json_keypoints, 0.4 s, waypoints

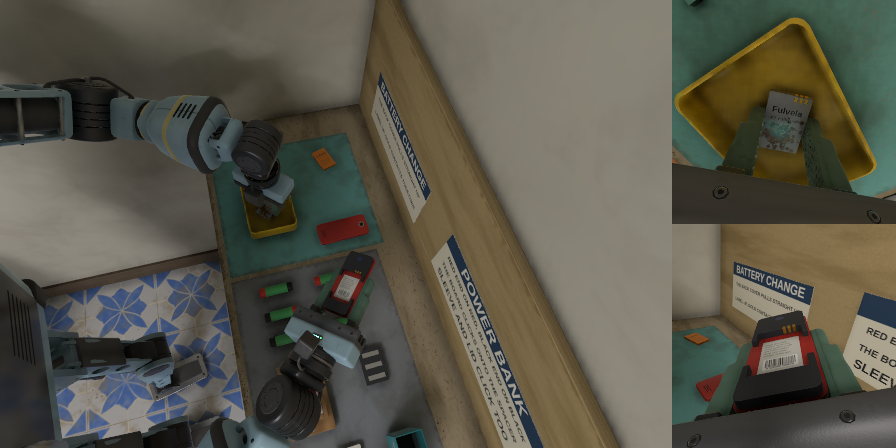R 521 -34 168, 77 64 0, 59 -71 37, 46. L 455 227 20, 0 0 -100, 62 -79 0, 33. Base. Camera 382 -185 797, 22 37 -90, 92 -39 7
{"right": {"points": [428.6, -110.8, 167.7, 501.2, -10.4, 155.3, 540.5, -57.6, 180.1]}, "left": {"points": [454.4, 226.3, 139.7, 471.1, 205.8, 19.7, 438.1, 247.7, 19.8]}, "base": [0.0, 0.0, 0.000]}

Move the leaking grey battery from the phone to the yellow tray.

{"right": {"points": [429.5, -111.3, 168.0, 505.0, -14.4, 157.4, 538.5, -54.7, 178.6]}, "left": {"points": [454.3, 226.5, 139.4, 476.1, 199.5, 19.4, 433.1, 254.0, 19.4]}, "base": [-0.3, 0.6, 0.000]}
